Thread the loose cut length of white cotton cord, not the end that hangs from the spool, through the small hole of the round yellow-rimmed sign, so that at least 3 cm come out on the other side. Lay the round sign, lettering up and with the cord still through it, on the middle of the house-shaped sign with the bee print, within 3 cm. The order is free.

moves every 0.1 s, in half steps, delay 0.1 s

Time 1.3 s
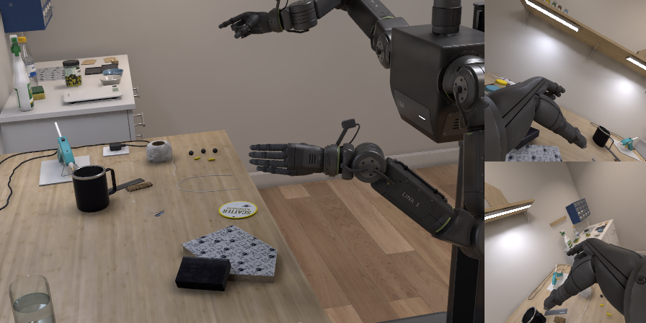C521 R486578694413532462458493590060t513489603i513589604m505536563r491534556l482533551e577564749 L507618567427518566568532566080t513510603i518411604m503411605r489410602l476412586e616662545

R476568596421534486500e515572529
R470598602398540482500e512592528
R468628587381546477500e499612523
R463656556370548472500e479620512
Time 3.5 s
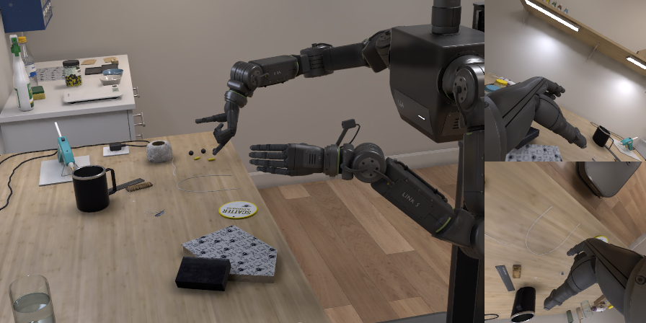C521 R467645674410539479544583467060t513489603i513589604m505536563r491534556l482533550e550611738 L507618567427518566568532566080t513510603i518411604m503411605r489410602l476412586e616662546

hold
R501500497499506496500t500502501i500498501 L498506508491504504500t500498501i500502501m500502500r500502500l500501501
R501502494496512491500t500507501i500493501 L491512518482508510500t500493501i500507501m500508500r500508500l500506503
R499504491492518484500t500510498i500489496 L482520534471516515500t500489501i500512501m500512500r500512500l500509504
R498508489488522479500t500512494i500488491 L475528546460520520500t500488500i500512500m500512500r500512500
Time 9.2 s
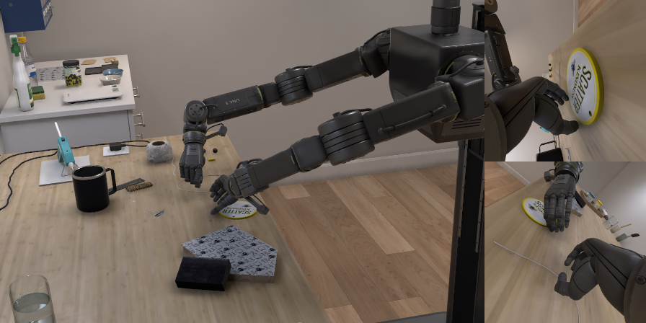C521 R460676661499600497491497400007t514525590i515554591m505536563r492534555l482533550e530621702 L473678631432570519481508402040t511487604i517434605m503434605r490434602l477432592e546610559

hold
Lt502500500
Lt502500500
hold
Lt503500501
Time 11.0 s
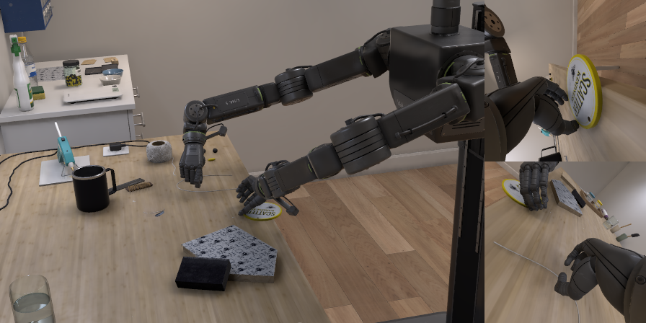C521 R460677661500600497491497400007t514525590i515554591m505536563r492534555l482533550e530621702 L491678628432570519481508402040t512487604i518434605m503434605r490434602l477432592e551608545

hold
hold
L502498499500500500500t503500500r500501500l500499500
R503500501 L500484500493504504500t501495500i500505500m500505500r500505500l500504500
R503502501 L501466502483508511500l500504500
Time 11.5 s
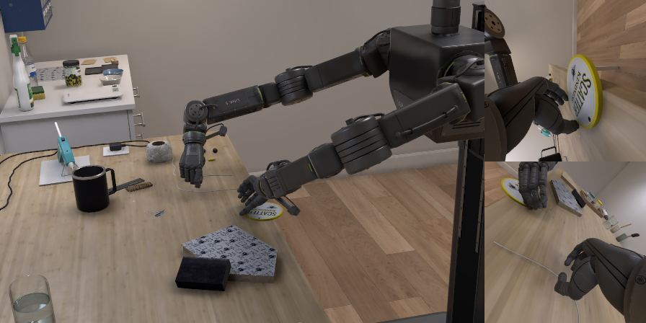C521 R460677661500600497491497400007t514525590i515554591m505536563r492534555l482533550e530621702 L492678628431570519480507402038t513486604i518435605m503435605r490435602l477432592e551607545

R503502501 L507454500474516518500i500505500m500505500r500505500
R506504501 L521456498466522525500t499500500i500501500m500501500r500503500l500504500
R506504501 L533468492460528530500t500494499i500503500m500501500r500502500l500504500
R503506501 L544482490458532534500t499499500i500502500m500502500l500501500
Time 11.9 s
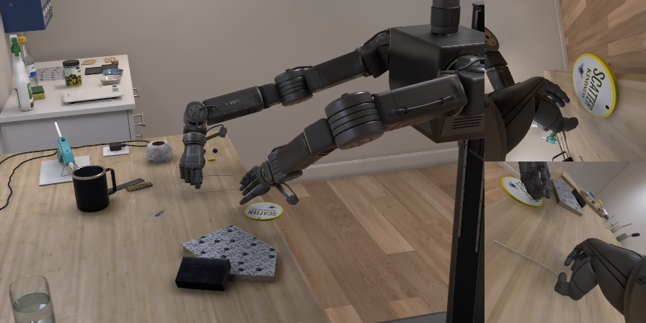C521 R460678661500600497491497400007t514525590i515554591m505536563r492534555l482533550e530621702 L495670627423562515468481407027t513480604i518441605m503440605r490440602l477438592e548593548

R503506501 L548492489458532534500t500497500m500501500l500501500
R503506501 L553496488458534534500t500492498i500505499m500503499
R504506499 L553498488458534534500t499500500i501500500m500501500e495448532
R503506498 L555498489458534534500t500502500i500499500e497458528
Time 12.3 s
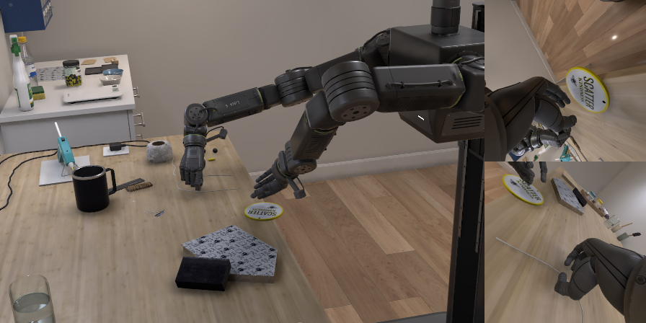C521 R460679661500600497491497400007t514525590i515554591m505536563r492534555l482533550e530621702 L503669625414548517457451424022t513477604i518443605m503442605r490441602l477439592e547581553

R503504498 L555498489459532535500t500504501e498468526
R503504498 L554498487459532535500e498474526
R504504499 L553500488458534534500e497480524
R504504499 L553500488458534534500e496488519
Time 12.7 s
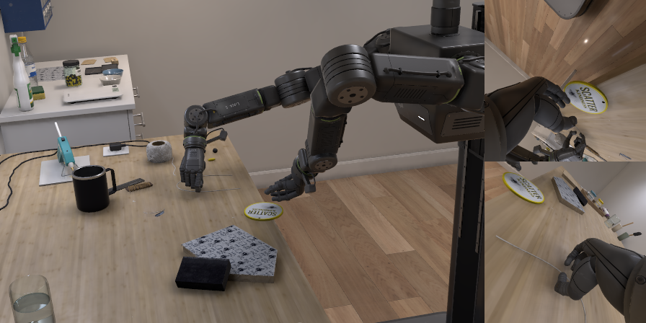C521 R460680661500600497491497400007t514525590i515554591m505536563r492534555l482533550e530622701 L511668624410536524457428445025t513480604i518442605m503442605r490441602l477439592e546576557

L551502490458532534500e494498523
R502502499 L548508489457530536500e491508523
R502502499 L539520490455526538500e487530531
R502502499 L530534494455520538500e484554533
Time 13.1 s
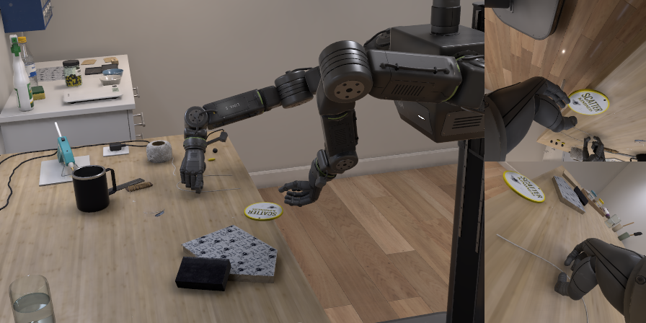C521 R460681661500600497491497400007t514525590i515554591m505536563r492534555l482533550e530622700 L519670622409524533467409474025t513480604i518442605m503442605r490441602l477439592e545577561

R504502499 L513550498455512538500e483582538
R504502499 L498558501460502534500e486598536
L477550506469494526500e493590529
L461534510480486516500e498570518
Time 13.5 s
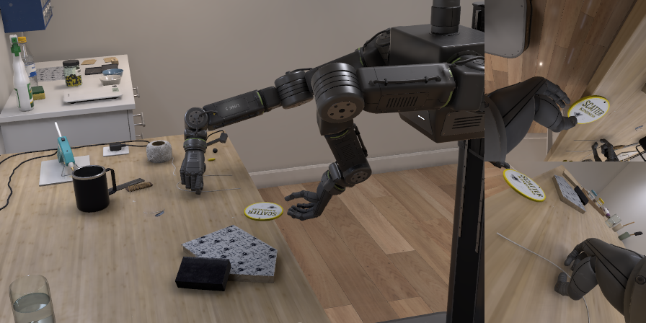C521 R460682661500600497491497400007t514525590i515554591m505536563r492534555l482533550e530622700 L518679623406512531487401500025t513480604i518442605m503442605r490441602l477439592e542592567

R503498498 L456516510490484510500e501546504
L461506507497486502500e502530496
L478500503500492500500
L491500501
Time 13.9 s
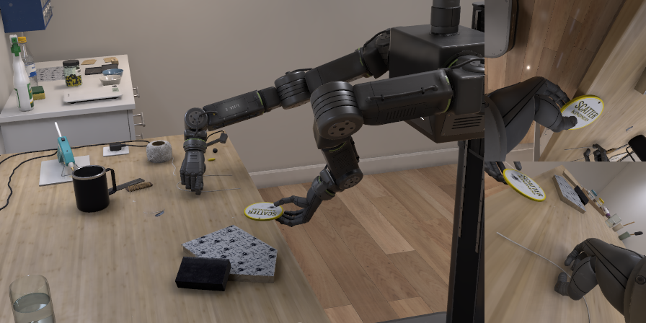C521 R460682661500600497491497400007t514525590i515554591m505536563r492534555l482533550e530622700 L512681624404511524489401503025t513480604i518442605m503442605r490441602l477439592e543598568

Rt500500501
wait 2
Rt500502500i500498500 Lt500498500i500502500m500503500r500503500l500502500
R503500501t500504500i500496500 Lt500495500i500504500m500505500r500505500l500504500
Ri500496500 Li500504500m500505500r500505500l500505500
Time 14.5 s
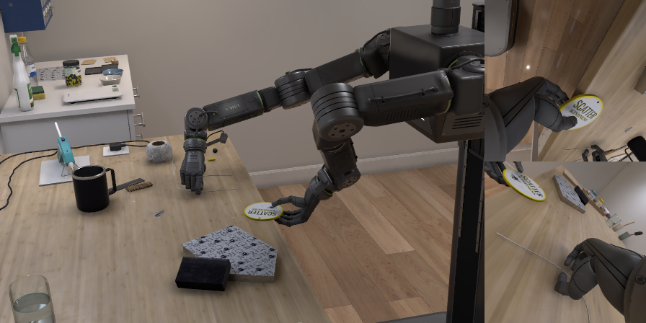C521 R460682661500600497491497400006t514526590i515553591m505536563r492534555l482533550e530622700 L512681624403511524489401502023t513479604i518443605m503443605r490442602l477440592e543598568

R503500498i500495500 Lt500496500i500504500m500505500r500505500l500505500
Ri500495500 Lt500496500i500504500m500505500r500505500l500506500
R503500498t500502500 Li500504500m500505500r500505500l500506500
Rt500503500i500496500 Lt500496500i500505500m500505500r500505500l500506500
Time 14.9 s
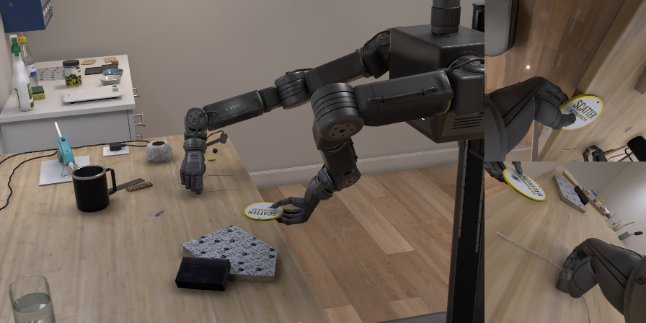C521 R460682661500600497491497400000t514529590i515547591m505536563r492534555l482533550e530622700 L512681624403511524489401502012t513473604i518448605m504450605r490449602l477447592e543598568

Rt500503500i500496500 Lt500496500i500505500m500505500r500505500l500506500
Rt500503500 Lt500496500i500505500m500505500r500505500l500506500
Rt500504500 Lt500496500i500505500m500505500r500505500l500505500
Lt500501500i500505500m500500499
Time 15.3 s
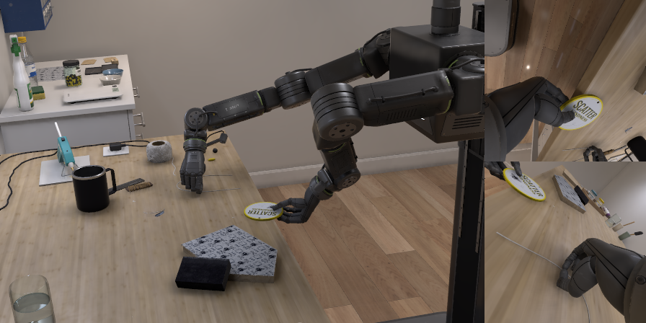C521 R460682661500600497491497400000t514532590i516543591m505536563r492534555l482533550e530622700 L512681624403511524489401502003t513470605i518453605m503455606r489454603l477454592e543598568

Rt500504500i500499500 Lt500496499i500501499m500501499r500505500l500504500
Rt500501499i500498499m500500499 Lt501489496i500503498m500502498r500502499
Rt501503498i501496498m500500498r500500498l500500498 Lt501483494i500505497m500504498r500503499
Rm500500497
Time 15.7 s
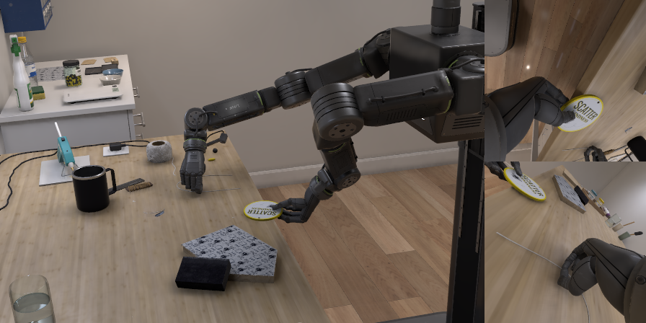C521 R460682661500600497491497400000t514534590i516543591m505536562r492534555l482533550e530622700 L512681624403511524489401502001t513470604i518455605m503456605r489457603l476458592e543598568

Rm500500497r500500497 Lm500504498r501504498
Rm500500497l501500498
Rm500500497r499500498
Rr499500498l500500498
Rm500500498r500500498
Rm500501498r500501498l500501499
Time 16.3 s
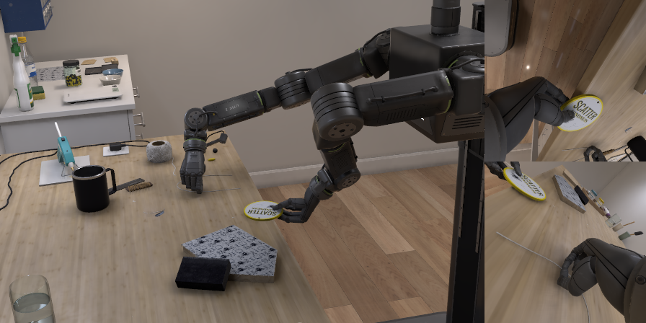C521 R460682661500600497491497400000t515534590i516543591m505537556r492534550l482533546e530622700 L512681624403511524489401503001t513469604i518456605m503456605r489457603l476459592e543598568

Rl500501499
hold
Rr500501499l500501499
L502500499
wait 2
R504482499498498504500 L501490497e502500492
R504464499496496508500 L501478497499502503500e502496482
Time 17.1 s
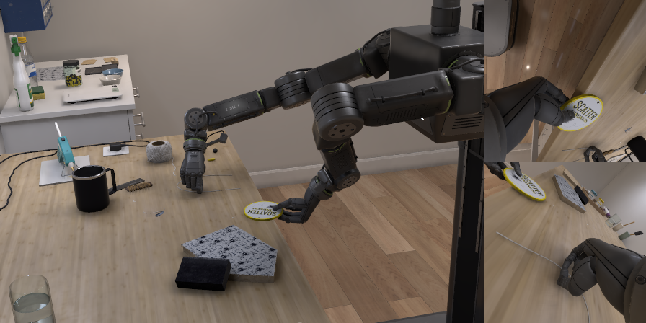C521 R460682661500600497491497400000t515534590i516543591m505537555r492535549l482534544e530622700 L512681624403511524489401503001t513469604i518456605m503456605r489457603l476459592e543598568

R506440498495492513500 L502466496498504504500e504494471
R507426496492488517500 L502458496496504505500e505494465
R510416486490484524500 L500450490496506505500i499507497r500502499e508492456
R513416477486482529500 L497446485496506505500e511492449
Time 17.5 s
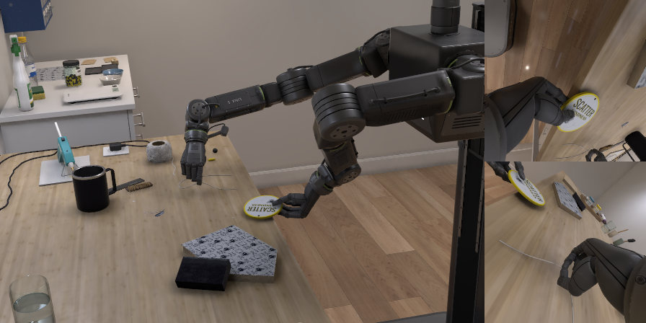C521 R460672661491599493497493400000t515534590i516543591m505537555r492535549l482534544e532620709 L512675624404510526491400504000t514468604i518454605m503456604r490458602l476459592e543597562

R516420463482480534500 L488446472495508506500e517492433
R517424450480476538500 L479450459495510506500e525496423
R520432440481474540500 L469460444494510509500e526484422
R521438435480474542500 L463472435494510509500e532492423
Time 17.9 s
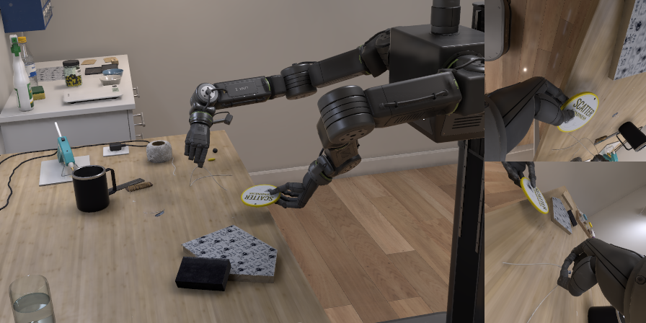C521 R462658654472594481513484402000t515534590i516543591m505537555r492535549l482534544e536620715 L509666619405508530494400508000t514468604i518454605m503456604r489459602l476459592e547595549

R521440435480474542500 L462480434496508508500e534496426
R519440436479474541500 L463484435495508506500e534496436
R519442436479474541500e501512494 L466488439495506506500e533498441
R518442434479474541500e503516486 L466488443496506505500e533502446
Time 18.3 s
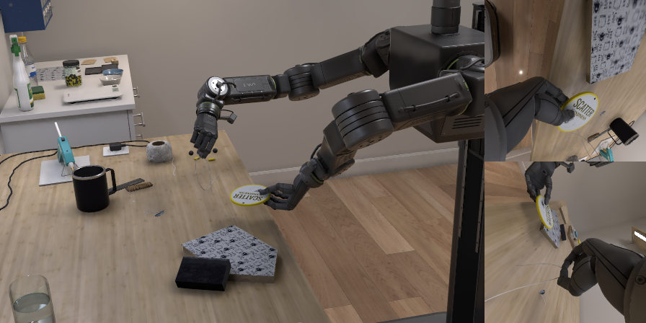C521 R464647642454582465533478408000t515534590i516543591m505537555r492535549l482534544e537623716 L502662608406505535499401512000t514468604i518454605m503456604r489459602l476459592e553594537

R520442433480474542500 L470490448496506505500e530500455
R520442433480474542500 L472490451496506505500e527498462
R518442434480474542500 L475490456496504505500e525500466
R517444435479474541500 L477492460498504504500e526508468
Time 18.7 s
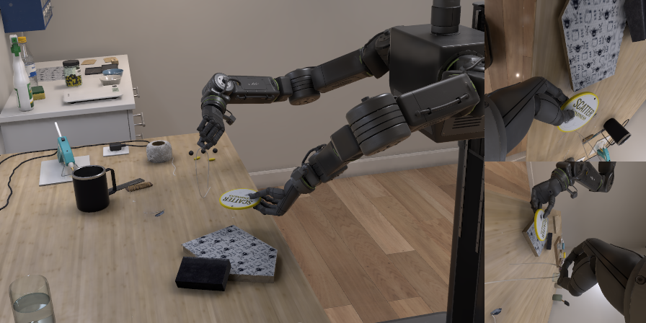C521 R467637630443563448552479417000t515534590i516543591m505537555r492535549l482534544e537625713 L496661599408503538502401514000t514468604i518454605m503456604r489459602l476459592e558594530

R517444435479474541500 L481492465498504504500e522504473
R517444433479474541500 L483492468498504504500e516500482
R518450427481476540500 L485494471t499486494i499508497m501504499
R518456423483478538500 L487496477497502502500
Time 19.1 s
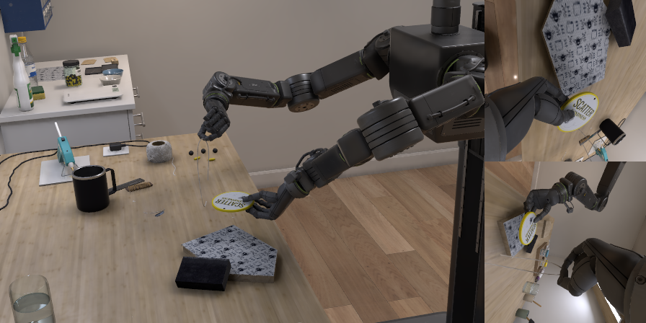C521 R469626617439541432569485429000t515534590i516543591m505537555r492535549l482534544e535628705 L493659593409502540505401515000t514468604i518454605m503456604r489459602l476459592e561594526

R519468414484480533500 L490496482
R522480408486482529500 L493496486498502501500
R522490408489486522500 L496496491
R521498413492490517500
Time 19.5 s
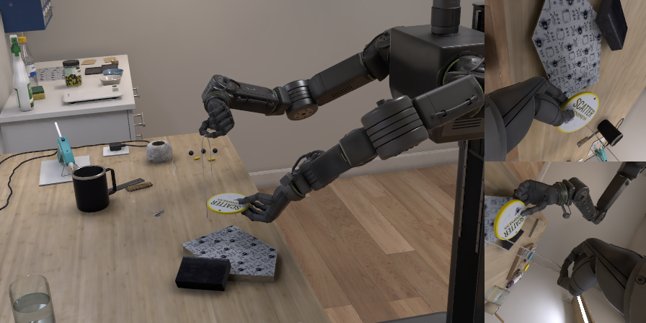C521 R472621602442522422579493439000t515534590i516543591m505537555r492535549l482534544e532630694 L491659589409502542506402517000t513468604i518454605m504457605r489459602l476459592e563593525

R519502424493492514500
R517504433493494512500
R515504444495494511500
R513502452
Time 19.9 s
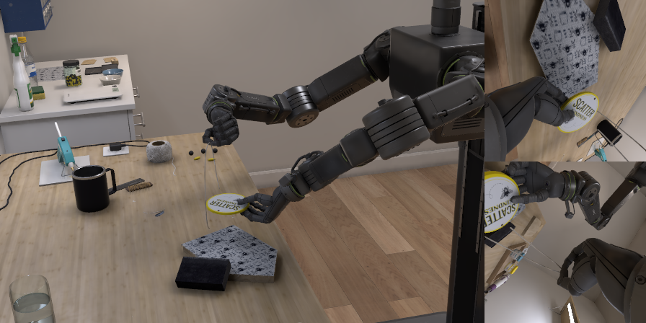C521 R475621587445513418583498444000t515534590i516543591m505537555r492535549l482534544e532631684 L490659589409502542506402517000t513468604i518454605m504457605r489459602l476459592e563593525

R510502464497496507500
R506500474
R504500485
hold
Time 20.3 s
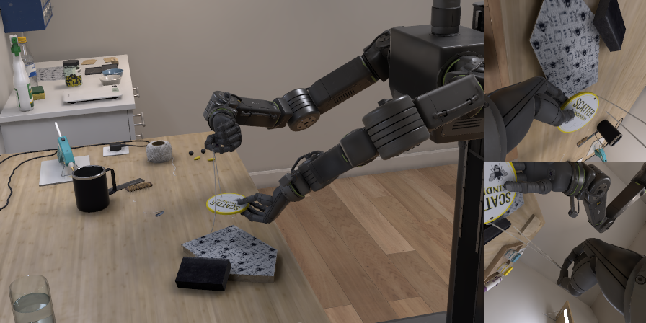C521 R476622581446511417584500446000t515534590i516543591m505537555r492535549l482534544e532631680 L490659589409502542506402517000t513468604i518454605m504457605r489459602l476459592e563593525

R504498499
hold
hold
hold
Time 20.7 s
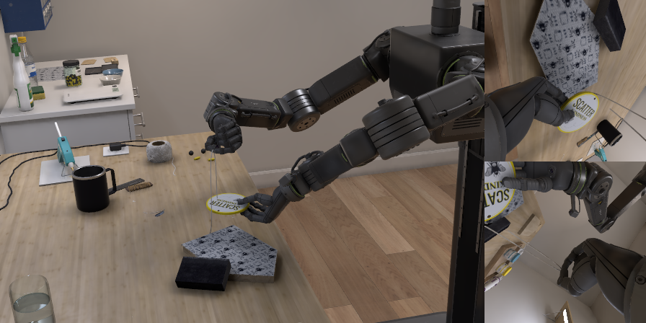C521 R477621581446511417584500446000t515534590i516543591m505537555r492535549l482534544e532631680 L490659589409502542506402517000t513468604i518454605m504457605r489459602l476459592e563593525

hold
R499498503 Lt498486495m500504498
R501500504 L502498503
hold
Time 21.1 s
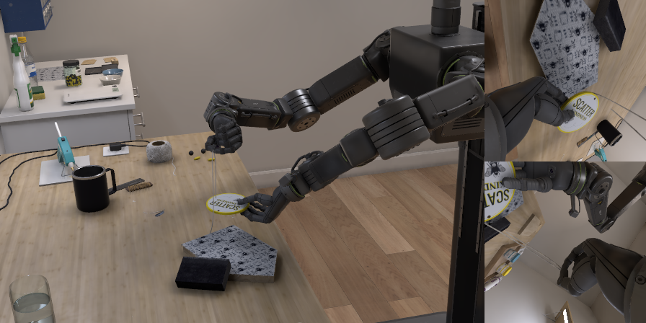C521 R476621581446511417584500446000t515534590i516543591m505537555r492535549l482534544e532631680 L490659589409502542506402517000t513468604i517454605m504457605r489459602l476459592e563593525

hold
hold
hold
R501498502
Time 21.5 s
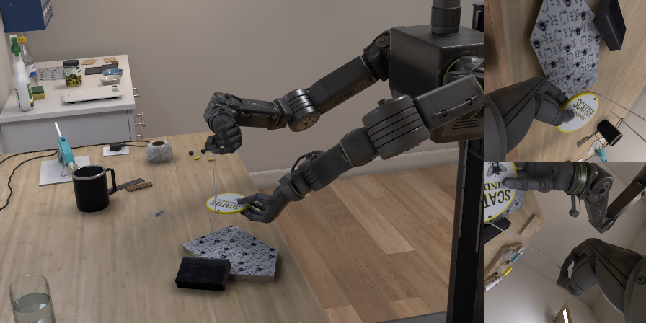C521 R476622581446511417584500446000t515534590i516543591m505537555r492535549l482534544e532631680 L491659589409502542506402517000t513468604i517455605m503457605r489459602l476459592e562593525

hold
hold
hold
hold
